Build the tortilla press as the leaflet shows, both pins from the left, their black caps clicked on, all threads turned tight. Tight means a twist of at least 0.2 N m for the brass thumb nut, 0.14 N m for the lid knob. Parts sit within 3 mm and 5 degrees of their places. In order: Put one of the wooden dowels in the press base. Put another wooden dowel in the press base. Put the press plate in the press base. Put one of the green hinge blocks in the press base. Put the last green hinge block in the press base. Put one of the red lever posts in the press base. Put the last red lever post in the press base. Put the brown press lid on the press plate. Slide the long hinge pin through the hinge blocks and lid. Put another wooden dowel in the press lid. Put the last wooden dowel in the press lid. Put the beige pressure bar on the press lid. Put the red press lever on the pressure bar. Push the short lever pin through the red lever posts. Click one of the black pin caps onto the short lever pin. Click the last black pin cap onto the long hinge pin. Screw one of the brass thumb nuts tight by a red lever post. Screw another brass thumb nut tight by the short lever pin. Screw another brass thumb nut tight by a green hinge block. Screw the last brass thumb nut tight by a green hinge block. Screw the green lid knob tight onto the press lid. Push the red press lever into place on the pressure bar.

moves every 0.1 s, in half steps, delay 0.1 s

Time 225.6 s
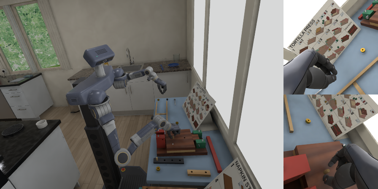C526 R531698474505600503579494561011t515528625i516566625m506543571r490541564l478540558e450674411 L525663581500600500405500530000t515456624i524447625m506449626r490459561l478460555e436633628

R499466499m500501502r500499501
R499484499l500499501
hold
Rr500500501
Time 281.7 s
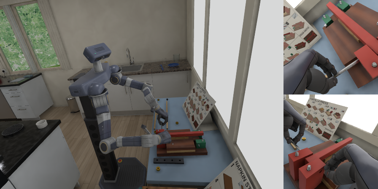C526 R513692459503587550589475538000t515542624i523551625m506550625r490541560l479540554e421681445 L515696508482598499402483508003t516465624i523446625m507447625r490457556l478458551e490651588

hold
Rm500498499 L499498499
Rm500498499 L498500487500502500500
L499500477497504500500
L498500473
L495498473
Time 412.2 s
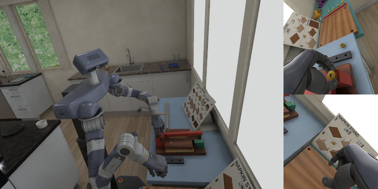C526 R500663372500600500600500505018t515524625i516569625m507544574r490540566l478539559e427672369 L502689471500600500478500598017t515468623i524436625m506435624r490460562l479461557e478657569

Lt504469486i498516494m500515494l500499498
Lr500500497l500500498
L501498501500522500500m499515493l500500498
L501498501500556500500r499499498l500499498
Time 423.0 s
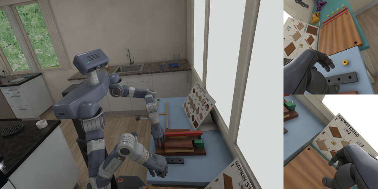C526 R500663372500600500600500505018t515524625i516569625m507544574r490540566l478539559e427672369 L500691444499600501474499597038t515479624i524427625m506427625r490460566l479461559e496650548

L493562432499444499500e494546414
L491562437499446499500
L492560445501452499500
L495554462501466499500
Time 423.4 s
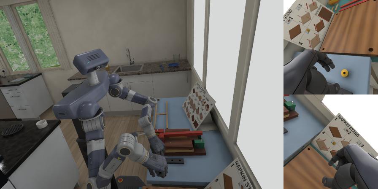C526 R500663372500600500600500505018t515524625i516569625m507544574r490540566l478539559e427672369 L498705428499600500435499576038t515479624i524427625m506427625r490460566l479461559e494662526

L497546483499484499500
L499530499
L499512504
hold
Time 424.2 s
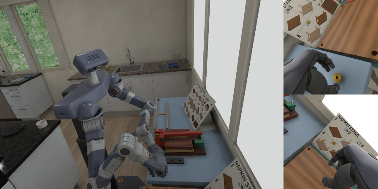C526 R500663372500600500600500505018t515524625i516569625m507544574r490540566l478539559e427672369 L498714425500600500429500571038t515479624i524427625m506427625r490460566l479461559e490666522

L497532503i500505500m500505500e494504500
L497530503t500495500i500505500m500505500
L497518503t500496500i500505500m500505500
Lt500496500i500505500m500505500
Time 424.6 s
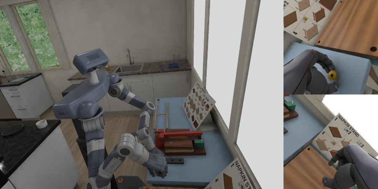C526 R500663372500600500600500505018t515524625i516569625m507544574r490540566l478539559e427672369 L498720425500600501429500571028t515474624i524432625m506432625r490460566l479461559e489667523

L499498501t500496500i500505500m500505500
Lt500496500i500505500m500506500
Lt500501500i500505500m500501500
Lt500496499i500501499m500502499
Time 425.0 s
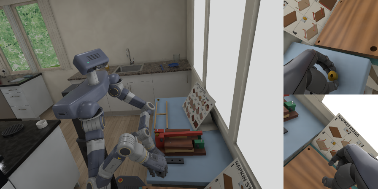C526 R500663372500600500600500505018t515524625i516569625m507544574r490540566l478539559e427672369 L498720425500600501429500571020t515472625i524437626m506437626r490460566l479461559e489667523

Lt500491498i499502499m500503498r500500498l500499498
Lt501486496i499503498m500505497r500500497l500500497
Li499505499m500505498l501500497
L499496501t501488497i499506499m500506498r500500497l501499497
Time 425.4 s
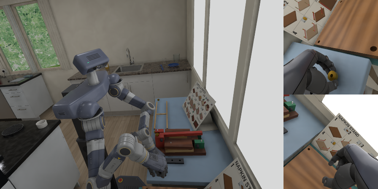C526 R500663372500600500600500505018t515524625i516569625m507544574r490540566l478539559e427672369 L498720425500600501429500571019t515470624i524437625m506437625r490460563l479461557e489667523

L499480501t501489497r500500497l501499498
L499464501i499507498l500500498
L499458501r500500497l500500498
L497462503
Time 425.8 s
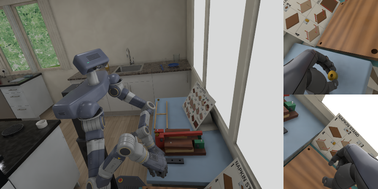C526 R500663372500600500600500505018t515524625i516569625m507544574r490540566l478539559e427672369 L498715425500600500429500571018t515470624i524437626m507437625r490460560l479460554e490666522

L497476503i499506498r500499497l500499498
hold
hold
Lr499499499l500499499
L499496504
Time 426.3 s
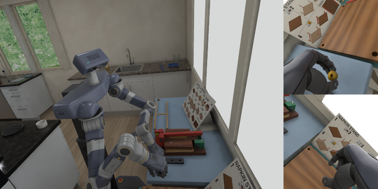C526 R500663372500600500600500505018t515524625i516569625m507544574r490540566l478539559e427672369 L498711425500600501429500571018t515470624i524437625m507437625r490459557l479459552e491665522

L500482517500498500500e507492513
L502464535500496500500r500499499e509490525
L503444552500494500500e508488541
L504430565500492500500e507486548
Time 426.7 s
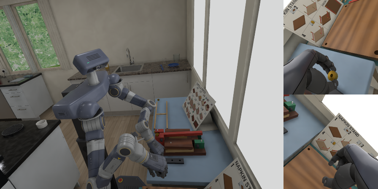C526 R500663372500600500600500505018t515524625i516569625m507544574r490540566l478539559e427672369 L499704432500600500427500569018t515470624i524437625m507437625r490458556l478459551e492663527

L506424572500490500500e507484551
L503422575500490500500e505482549
L505424576500490500500e503480552
L505432582500490500500e497482558
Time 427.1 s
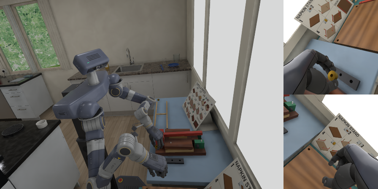C526 R500663372500600500600500505018t515524625i516569625m507544574r490540566l478539559e427672369 L500689445500600500423501564018t515470624i524437625m507437625r490458556l478459551e493660536

L506446592500488500500e486488567
L507462597500488500500e471496577
L507478603500488500500e454502586
L507492606500486500500e437506592
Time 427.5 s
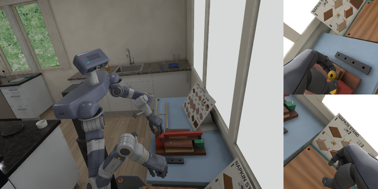C526 R500663372500600500600500505018t515524625i516569625m507544574r490540566l478539559e427672369 L502679465501600499418501557018t515470624i524437625m507437625r490458556l478459551e490658550

L507502597501486501500e430508585
L506508583500490500500e425506570
L503520552500494500500
L501530523
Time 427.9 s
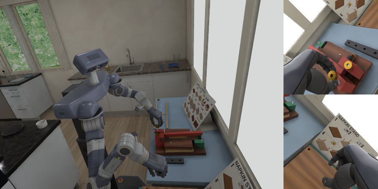C526 R500663372500600500600500505018t515524625i516569625m507544574r490540566l478539559e427672369 L504680484501600499413502550018t515470624i524437625m507437625r490458556l478459551e475660569

L499522504
hold
hold
hold
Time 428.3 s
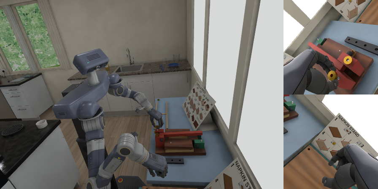C526 R500663372500600500600500505018t515524625i516569625m507544574r490540566l478539559e427672369 L504684485501600499413501549018t515470624i524437625m507437625r490458556l478459551e469662572

L499506501501500501500
L500512503
L499512501
L499508501
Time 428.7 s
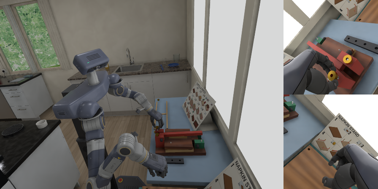C526 R500663372500600500600500505018t515524625i516569625m507544574r490540566l478539559e427672369 L504686486500600500413500549018t515470624i524437625m507437625r490458556l478459551e469662572

L497510500
L497514500500506500500
L497510503500544500500
L497504503500584500500
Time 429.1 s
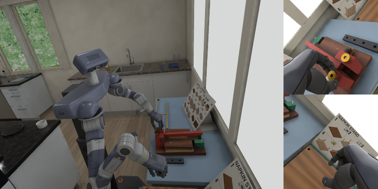C526 R500663372500600500600500505018t515524625i516569625m507544574r490540566l478539559e427672369 L504688485500600500416500554018t515471624i524438625m507437625r490458556l478459551e467662572

L499502504500598500500
L499502504500596500500
L500500503500594500500
L500500503499596501500
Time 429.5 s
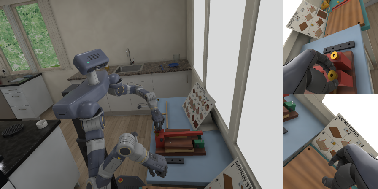C526 R500663372500600500600500505018t515524625i516569625m507544574r490540566l478539559e427672369 L504688486500600501480499598018t516470624i524437625m507437625r490458556l478459551e471646582

L500500503499600501500
L500500503499606501500
L500500503500610500500
L499500501500612500500e582476426
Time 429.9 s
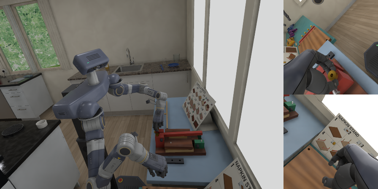C526 R500663372500600500600500505018t515524625i516569625m507544574r490540566l478539559e427672369 L504688486499600500554500584018t516470624i524436625m507437625r490458556l478459551e484643572

L499500501500614500500
L499500501500614500500e573470409
L499500501500600500500
L499500501500556500500
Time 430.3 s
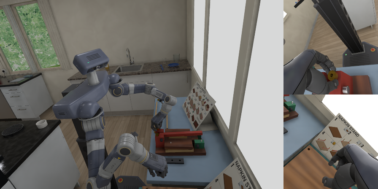C526 R500663372500600500600500505018t515524625i516569625m507544574r490540566l478539559e427672369 L504688485500600500596500527018t516470624i524437625m507437625r490458556l478459551e496639559

L500500503500518500500
hold
hold
L499500504501452499500t500493499i499505499m499504499e480504539
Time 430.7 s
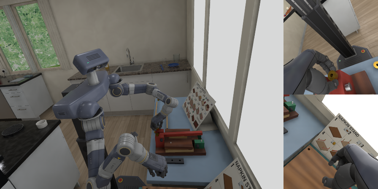C526 R500663372500600500600500505018t515524625i516569625m507544574r490540566l478539559e427672369 L504688485499600500599501511018t516470624i524437625m507437625r490458556l478459551e500637552

L499498504501406499500t500498500i500501500m500501500
L497498506499388499500t500501500i500499500m500499500e433528588
L499498504499386499500t501502500i500497500m500498500
L499498504500386500500t501502500e420520578
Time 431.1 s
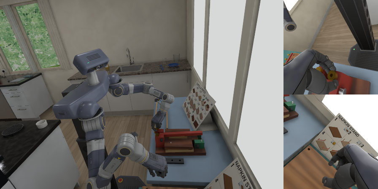C526 R500663372500600500600500505018t515524625i516569625m507544574r490540566l478539559e427672369 L504688486500600501565499576022t516471624i524435626m507433626r490458556l478459551e487642569

L499498501499386499500m500501499
L497498500499388499500
L494498500497392500500e427538530
L494500500497396500500m500502499e429576502
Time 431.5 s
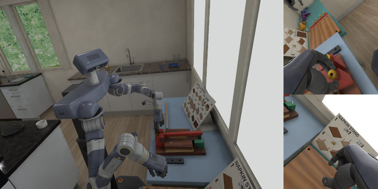C526 R500663372500600500600500505018t515524625i516569625m507544574r490540566l478539559e427672369 L504688486500600502498498600025t516472624i524433626m507433626r490458556l478459551e475644580

L497498500499396499500t499498500i499503500r500502505l500502504e447582480
L499498501501396499500t499495500i500506500r500502510l501502508
L500498500501394499500i500507500m500501500
L501498501499420499500t499496500i500501499
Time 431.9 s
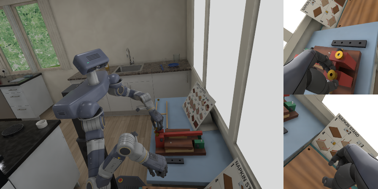C526 R500663372500600500600500505018t515524625i516569625m507544574r490540566l478539559e427672369 L503688486499600501422499563020t515469625i525436626m507433626r490460565l479461558e465663574

L502496504499462499500t500499500i499504499
L502498504501518499500t501495499i499505499m499503499
L499500504503570500500t501490497i499508498m499505498r500500497l500500498
L500502506501598501500t501487496i499508498m500506498
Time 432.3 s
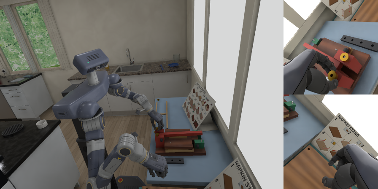C526 R500663372500600500600500505018t515524625i516569625m507544574r490540566l478539559e427672369 L504688485500600501421499561019t516469625i524437626m506434625r490460566l479461559e465665572

L500500506500604500500t500489496m500505498r500500497l501500497
L502498504497604500500r500500497
L502498504497606500500i498509497l501499498
L503498503497608500500r500500497l500500498
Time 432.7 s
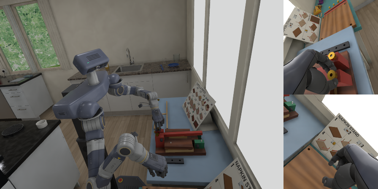C526 R500663372500600500600500505018t515524625i516569625m507544574r490540566l478539559e427672369 L504688486499600502486498599017t516467624i525437626m506434625r490460562l479461556e469651580

L503498503497610500500t499491497r500500497l500500498
L501498501497612500500
L501498501499612501500i498508498r500499497l500499498e586466430
L501496501500612500500t500493499i499505499m500503499r500500499l500500499
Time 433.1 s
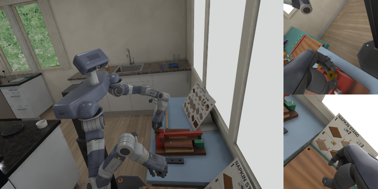C526 R500663372500600500600500505018t515524625i516569625m507544574r490540566l478539559e427672369 L504688486500600501563500578017t515468624i524437626m506434625r490460559l479460554e483646571

L501496499500612500500t501498500i500501500m500501500r500500501l500500501
L499498499499584501500t501501500i500499500m500499500e555454436
L499498501500500500500t500502500i500498500m500498500e510464504
L499498504500424497500i500498500m500497500e460508562
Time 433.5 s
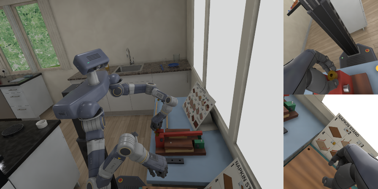C526 R500663372500600500600500505018t515524625i516569625m507544574r490540566l478539559e427672369 L505688486500600501595500530021t516470624i525435626m506433625r490460560l478460554e497636558

L497500506499392499500
L496500504497388500500
L497498503499388501500i500500499m500502500e418526571
L497498500500390500500m500503500
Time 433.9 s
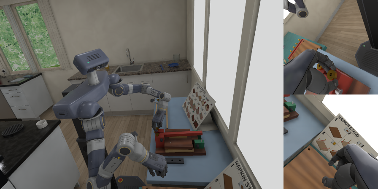C526 R500663373500600500600500505018t515524625i516569625m507544574r490540566l478539559e427672369 L504688486500600500552500585023t516470624i525433626m506431625r490460560l478460554e486642571

L497498500500392500500
L496500499500394500500m500503499e430544527
L496500502500398500500i499502500e441564501
L497500500500402500500t500498500i499503500m500501500r500500506l501501505
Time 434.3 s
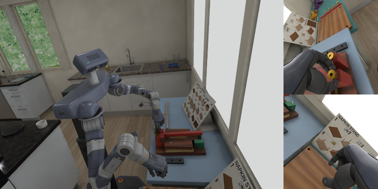C526 R500663372500600500600500505018t515524625i516569625m507544574r490540566l478539559e427672369 L504688486500600501475499597022t515470624i525433625m506433625r490460560l478460554e470648581

L499500501501400499500t500496500i499505500m501500500
L500498500501396499500i499501500m501500500
L503496503499424499500t499500500i499502500m500501500
L503498503499468499500t500496499i499504499m499503499
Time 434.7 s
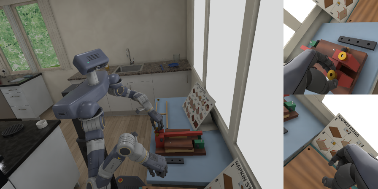C526 R500663372500600500600500505018t515524625i516569625m507544574r490540566l478539559e427672369 L503688486499600500415500552021t515469625i524434626m507432625r490460566l479461559e466664572

L502500504501524499500t501491497i499506498m499505498r500500498l500500498
L499502504503574500500t501491498i499505499m500503499r500500497
L499500504500598500500t501494498i500504499m500501500l501500497
L500500503499600501500t500494498i499505499m500501500r500500497
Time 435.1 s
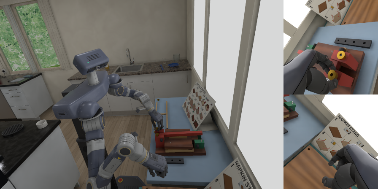C526 R500663372500600500600500505018t515524625i516569625m507544574r490540566l478539559e427672369 L504688486499600501435499576019t515468624i524434626m506435625r490460563l479461557e465659577

L502500504499598501500t500493498i499507498m500503499r500500497l501499497e530452512
L500498503497600500500t501492498i499508498
L501498501497604500500t501491498m500504499r500500497l500500498
L501498501499608499500l500500498
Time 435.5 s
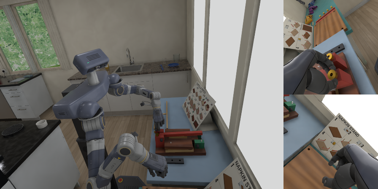C526 R500663372500600500600500505018t515524625i516569625m507544574r490540566l478539559e427672369 L504688486500600501504499600018t515468624i524434626m506434625r491460560l479460554e471648580

L499498501499610499500t501490497r500499497l500500498
L499498501500612500500l500499498e583472430
L499498501500612500500t501495499i499505499m500502499
L497498500500612500500t501498500i500501500m500501500r500501501l500500501e574462416
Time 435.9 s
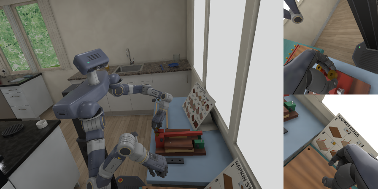C526 R500663372500600500600500505018t515524625i516569625m507544574r490540566l478539559e427672369 L505688486500600500577500564018t515467624i524434626m506434625r491459557l479460552e488644568

L497498500500600500500t500501500i500499500m500499500
L497498503501560501500t500502500i500497500m500497500
L497498503500520500500m500497500
hold
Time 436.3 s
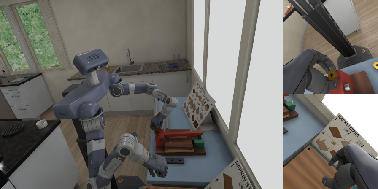C526 R500663372500600500600500505018t515524625i516569625m507544574r490540566l478539559e427672369 L505688486500600500599500511024t515470625i524432626m506432625r491460558l479460553e499638553

Lm500501500
L499500501500488500500m500502500
L499502501500448500500e477510539
L497502503500410500500
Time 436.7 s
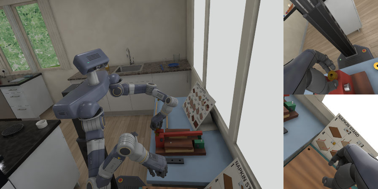C526 R500663372500600500600500505018t515524625i516569625m507544574r490540566l478539559e427672369 L505688486500600500596500528023t515471625i524431626m506433625r491460558l479460553e497639557

L497500506500392500500
L496498504500388500500e424528580
L497498503499388499500
L497500503499390499500e420516564
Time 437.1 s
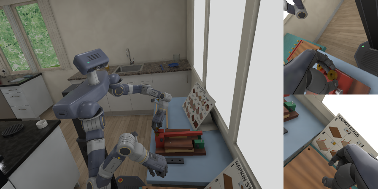C526 R500663372500600500600500505018t515524625i516569625m507544574r490540566l478539559e427672369 L504688486500600501554499584024t515471625i524431626m506433625r491460558l479460553e486644570

L496500502500392500500m500502500
L494500500500394500500e430540524
L496498502500398500500m500502499e441556504
L497498500500400500500t500499500i500504499r500500505l500501504
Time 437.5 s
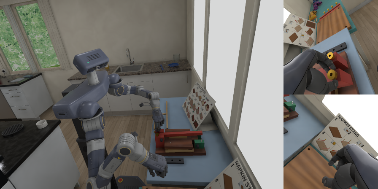C526 R500663372500600500600500505018t515524625i516569625m507544574r490540566l478539559e427672369 L504688486500600501477499597024t515471625i524431626m506433626r491460558l479460553e470649581

L497500500500400500500t500495500i500507500r499500508l500501507
L499500499500396500500i500507500m501500500
L500498500500420497500t500495500i499500500
L502498504500462497500t501497499i499503499m500502500
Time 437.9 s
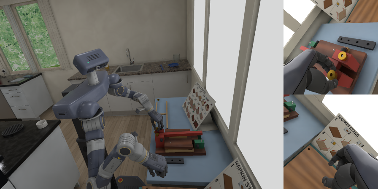C526 R500663372500600500600500505018t515524625i516569625m507544574r490540566l478539559e427672369 L503688486499600500417499556019t514469625i525436626m507432625r490460566l478461560e465662575

L502500504501518499500t502492497i499504498m499504498r500499498l501499498
L500500506503572500500t502488496i499508498m499506498r500500497
L500500506501598501500l501500497
L502500504499600501500r500500497l501500497
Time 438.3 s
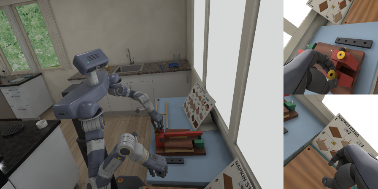C526 R500663372500600500600500505018t515524625i516569625m507544574r490540566l478539559e427672369 L503688486500600501434499575018t517467624i524435626m506434625r490460564l479460558e465660576

L502498504497598500500t499490497r500500497e527450515
L500498503497600500500r500500497l500500498
L501498501497602500500r500500497l500500498
L501498501500606500500
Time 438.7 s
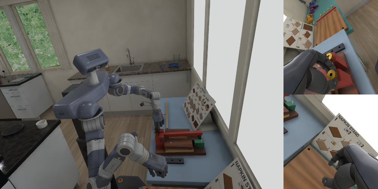C526 R500663372500600500600500505018t515524625i516569625m507544574r490540566l478539559e427672369 L504688486500600501502499600017t516467624i524435626m506434625r490460561l479460555e471648580

L501498501500610500500r500499497l500499498
L500498500499612501500e583474430
L500498500499612501500t500493498i499505499m500504499
L497498500500612500500t500497500i500502500m500501500r500500501l500501500e574464416
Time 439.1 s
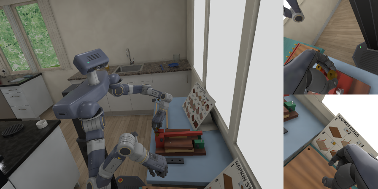C526 R500663372500600500600500505018t515524625i516569625m507544574r490540566l478539559e427672369 L505688486500600500575500566017t516467624i524436626m506433625r490459558l478460553e487644568

L497498500499596499500t500501500i500499500m500499500l500501501
L499498501500518500500t500501500i500497500m500497500r500501501
L497500503500436500500t499502500i500497500m500497500e464516549
L496500504500396500500m500499500
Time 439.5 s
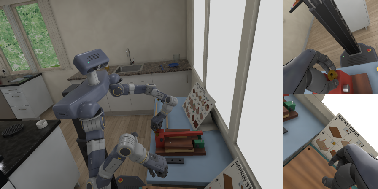C526 R500663372500600500600500505018t515524625i516569625m507544574r490540566l478539559e427672369 L505688486500600501594500535022t516469625i524434626m506432625r490460559l478461554e497640556

L496500507500388500500i500499500m500502500e426528581
L496498504499388499500m500503500e420522576
L497498500500388497500t500502500r500500502l501500501
L497498500500390500500
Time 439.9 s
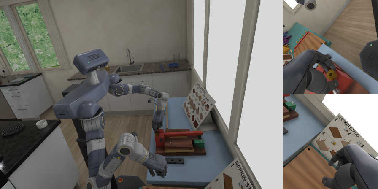C526 R500663373500600500600500505018t515524625i516569625m507544574r490540566l478539559e427672369 L504688486500600501527499596024t515471625i524432626m506432626r490460559l478461554e478646577

L496500502500394500500m500503499e427542527
L496500502500396500500e438554507
L497500500500398500500t500497500i499505500m501501500r500500504l500500505
L499500501500396500500t500494499i499508499m501501500r500500505
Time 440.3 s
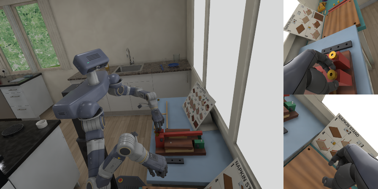C526 R500663372500600500600500505018t515524625i516569625m507544574r490540566l478539559e427672369 L504688486499600501460499592025t515472625i524432626m506432625r490460561l479461555e467653580

L499498501500394500500t500494499i499503499
L501498501500420497500t500495500
L503498503500462497500t500498499i499506499m500503499
L502498504501518499500t501492498i499507499m499504499r500499499l500500499
